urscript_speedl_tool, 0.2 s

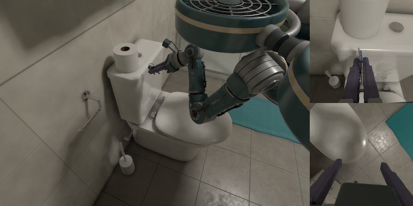R 394 392 705, 0 100 0, 93 0 38, 80. L -18 465 634, -70 61 37, 35 -16 92, 5. Camera 1277, -1 74 68, 100 1 0

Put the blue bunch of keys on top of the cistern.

speedl(in_tool([0.000, 0.000, 0.000, 0.00, 0.00, 0.00]), a=5) # right
rq_move(0) # right
speedl(in_tool([0.100, 0.220, 0.010, -0.28, -0.28, -0.51]), a=5) # left
rq_move(255) # left
